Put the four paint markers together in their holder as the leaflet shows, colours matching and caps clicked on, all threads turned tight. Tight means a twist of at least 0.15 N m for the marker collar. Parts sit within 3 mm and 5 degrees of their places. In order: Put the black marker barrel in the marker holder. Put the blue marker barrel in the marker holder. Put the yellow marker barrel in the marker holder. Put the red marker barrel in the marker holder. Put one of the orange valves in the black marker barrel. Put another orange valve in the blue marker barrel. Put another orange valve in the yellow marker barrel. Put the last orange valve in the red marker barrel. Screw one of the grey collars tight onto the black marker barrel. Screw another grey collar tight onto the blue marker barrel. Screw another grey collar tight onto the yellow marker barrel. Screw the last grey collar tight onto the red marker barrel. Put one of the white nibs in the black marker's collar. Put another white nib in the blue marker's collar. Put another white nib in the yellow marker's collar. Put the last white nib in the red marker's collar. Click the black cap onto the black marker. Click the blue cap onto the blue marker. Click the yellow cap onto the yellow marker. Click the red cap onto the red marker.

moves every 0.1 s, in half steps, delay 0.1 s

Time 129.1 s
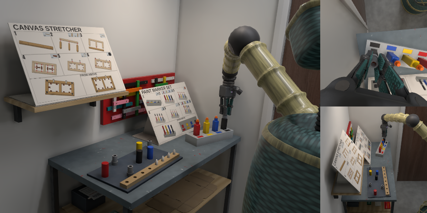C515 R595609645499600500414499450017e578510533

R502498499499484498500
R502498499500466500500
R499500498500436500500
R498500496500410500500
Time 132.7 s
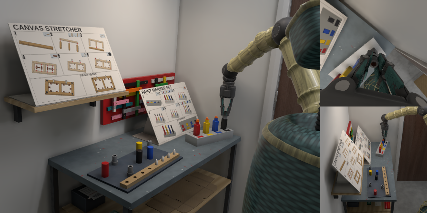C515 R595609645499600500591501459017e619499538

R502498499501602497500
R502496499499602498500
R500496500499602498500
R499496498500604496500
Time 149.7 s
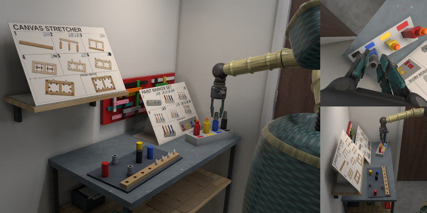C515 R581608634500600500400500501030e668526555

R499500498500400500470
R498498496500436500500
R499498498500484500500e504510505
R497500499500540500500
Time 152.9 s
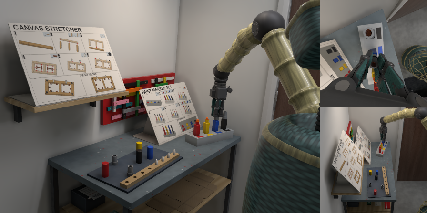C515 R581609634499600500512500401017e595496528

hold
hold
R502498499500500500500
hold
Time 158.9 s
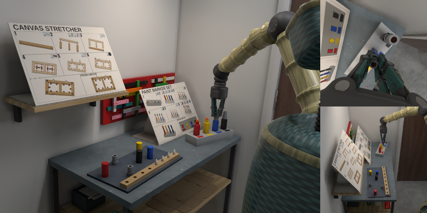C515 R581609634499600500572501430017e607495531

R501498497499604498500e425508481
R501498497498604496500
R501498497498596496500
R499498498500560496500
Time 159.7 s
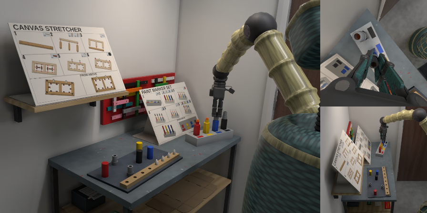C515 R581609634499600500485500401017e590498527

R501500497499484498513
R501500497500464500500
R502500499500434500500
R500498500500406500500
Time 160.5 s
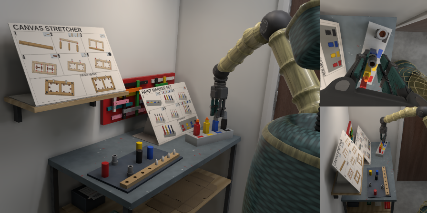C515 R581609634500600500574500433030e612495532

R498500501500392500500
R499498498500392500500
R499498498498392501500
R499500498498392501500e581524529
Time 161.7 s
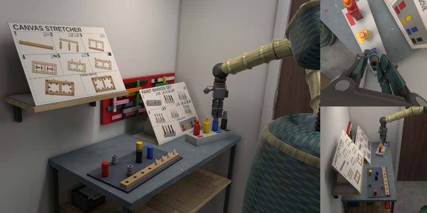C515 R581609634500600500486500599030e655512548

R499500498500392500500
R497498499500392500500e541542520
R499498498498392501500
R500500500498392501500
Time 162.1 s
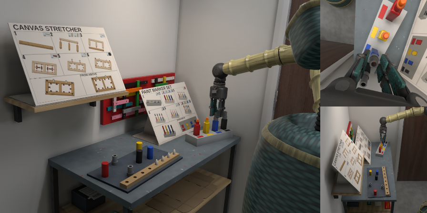C515 R581608634500600500418500558030e664521553

R499500498498392501500
R498498496500392500500e528538517
R499500498500392500500
R500500500498400501470
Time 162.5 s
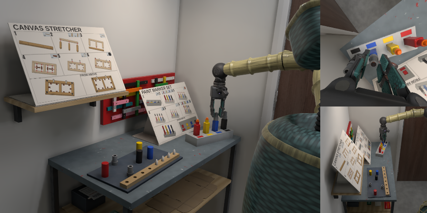C515 R581608634500600500402500480030e670528556

R497500499498436501500
R497498499500484500500
R499498498500540500500
R499498498501584502500e490478491
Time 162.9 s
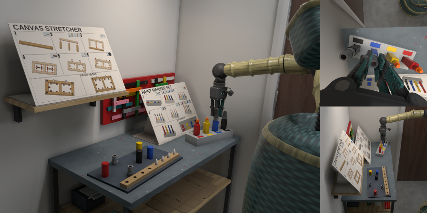C515 R581609634500600500416500446017e670530557

R499498498502604499500
R499498498502608499500e479468485
R499498498502608499500
R499498498502608499500
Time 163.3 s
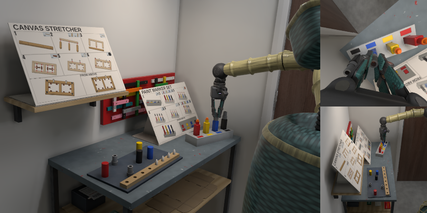C515 R581609634500600500401500514017e667525554

R499498498499608498500e467462483
R499498498499606498500
R501498497501606497500
R501498497501608497500
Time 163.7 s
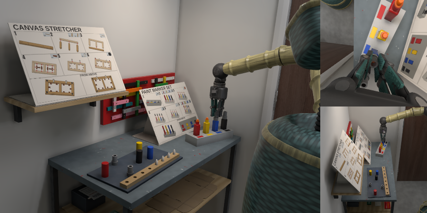C515 R581609634499600500450500586017e658514549

R499498498501608497500e455462480
R499496498499606498500
R502496499499606498500
R501496497499608498500
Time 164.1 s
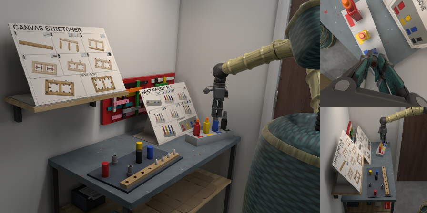C515 R581609634499600500518500598017e651508546

R501498497501608497500
R501498497501606497500e435470473
R501498497499606498500
R502496499499608498500
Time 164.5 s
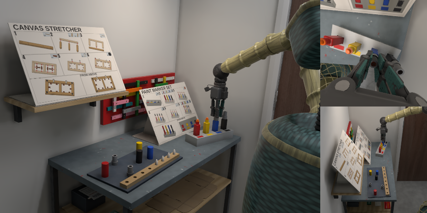C515 R581609634499600500588501547017e634499539

R499496498500608496500
R499496498500606496500e420482474
R501498497501606497500
R504498498501606497500
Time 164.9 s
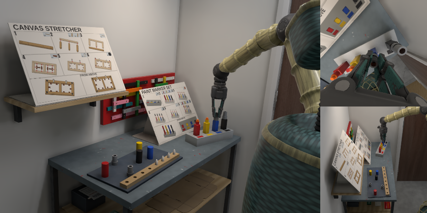C515 R581609634499600500595501469017e618495534

R502498499498608496500
R499498498498608496500
R501498497501608497500e419506477
R501498497501606497500
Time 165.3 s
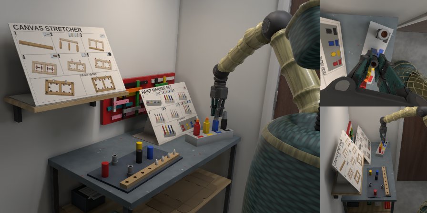C515 R581609634499600500545500411018e601495529

R501498497499584498500
R501498497499554498500
R504498498499530498500
R503498497499520498500
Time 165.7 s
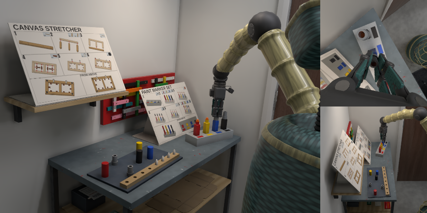C515 R581609634499600500496500400017e593497527

R501498497499512498500
hold
hold
R501498497500502500513
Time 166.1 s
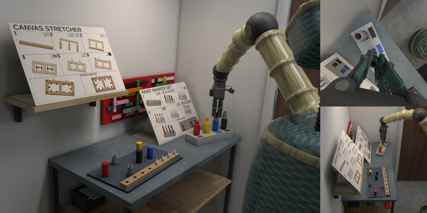C515 R581609634500600500487500401017e590498527

hold
hold
hold
R500492500
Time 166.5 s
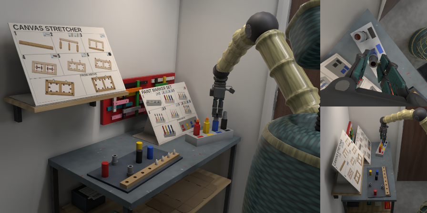C515 R581608634500600500486500401030e590497527

R500478500
R495462493500494500500
R487452484500484500500
R474460468500474500500
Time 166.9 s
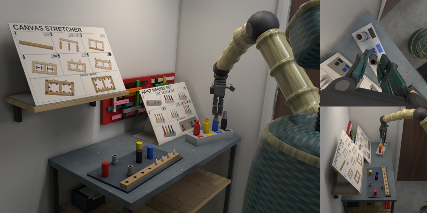C515 R580603633500600500490500401030e591495523

R457480446500468500500
R444496432500464500500e500470457
R437506426499462498500e498474458
R439510425497462499500e497478460
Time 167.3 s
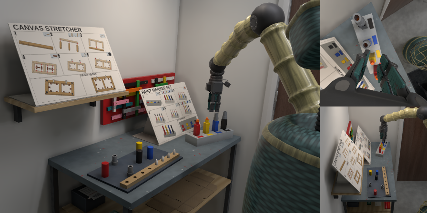C515 R570599622500600500514500401030e591488514

R437510426498462501500
R437510424498462501500
R437510424498462501500
R437510424500462500506
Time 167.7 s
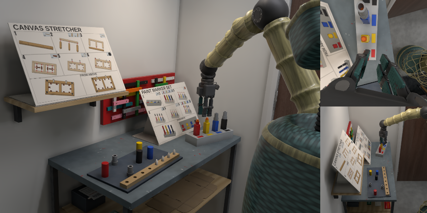C515 R556602605500600500542500409030e589484506

R437510426501462502500
R437510424498462501500
R437512426498462501500
R437512426498462501500
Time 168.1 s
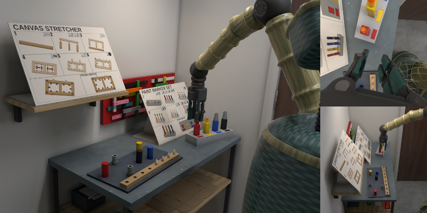C515 R544604591500600500563500423036e588482500

R439510425498462501500e501490482
R439510425498462501500
R437512426498462501500
R436512427498462501500
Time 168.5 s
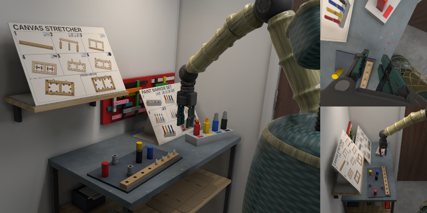C515 R531607575500600500583500444036e586480495

R437510426500462500500
R439510425499462503500
R437510424499462503500
R437512426498462501500
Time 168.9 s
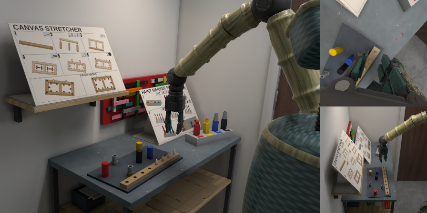C515 R517609559500600500595500470036e583480490

R437512426498462501500e486506493
R437512426498462501500e485506495
R439510425500462500500e482506492
R437510426500462500500e477508492
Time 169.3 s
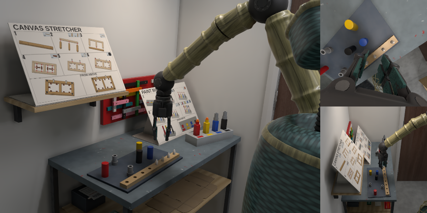C515 R503612543500600500600500499036e579481487

R437512426498462501500
R437512426498462501500
R439512425498462501500
R440516427498464501500
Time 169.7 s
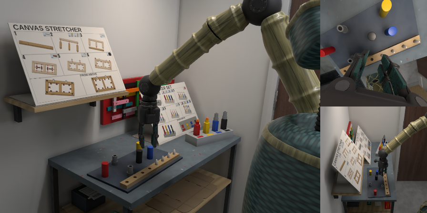C515 R487615525501600500595499531036e572484484

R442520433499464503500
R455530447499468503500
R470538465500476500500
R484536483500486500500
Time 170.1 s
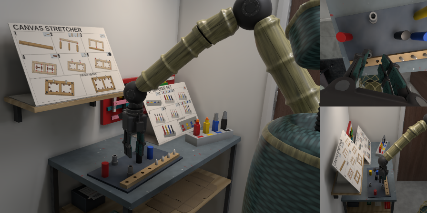C515 R476620512500600500584500554036e564488484

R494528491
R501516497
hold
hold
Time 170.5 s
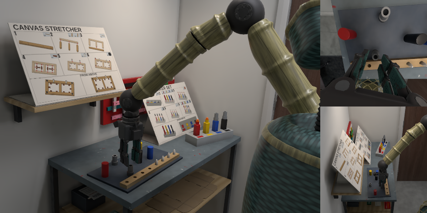C515 R475625511500600500582500557036e562490485

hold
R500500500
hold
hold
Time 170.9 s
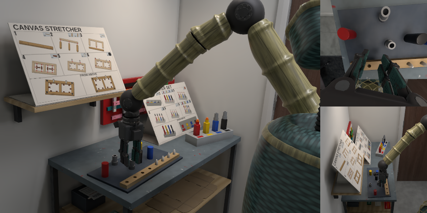C515 R475625511500600500582500557036e562490485

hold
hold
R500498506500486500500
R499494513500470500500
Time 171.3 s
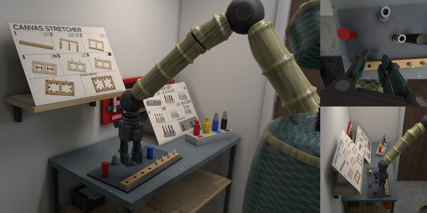C515 R475625511500600500582500558036e563490486

R500492526498444501500
R501488534498422501500
R503486540500410500500e539520596
R501486540500406500500
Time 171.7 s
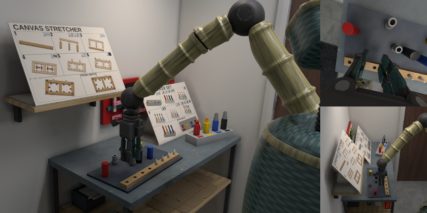C515 R475623517500600500547500589036e569492502

R500486543500404500500
R500488543500402500500
R502492542500402500500
R500494541498406501500
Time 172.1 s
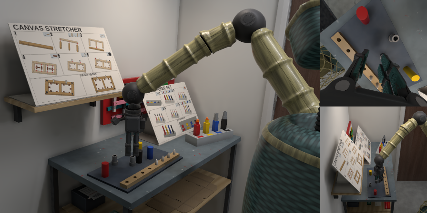C515 R475620526500600500476500597036e578500521

R500500537498416501500
R499510530500428500500e518542560
R500516517502446499500e508536542
R500518506500464500500e502526525
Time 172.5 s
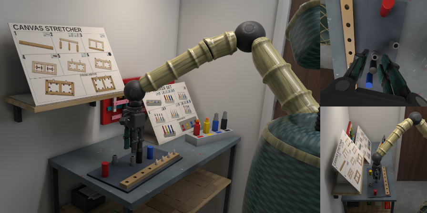C515 R476621534500600500425500567036e582509534

R500520500500482500500e496514512
R499518498
R499512498
hold
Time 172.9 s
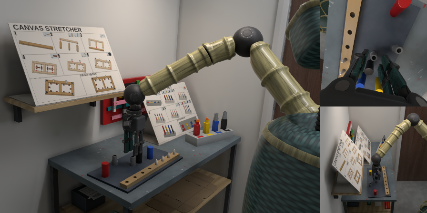C515 R476625534500600500418500557036e581511536

hold
hold
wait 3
R500512500
R500524500
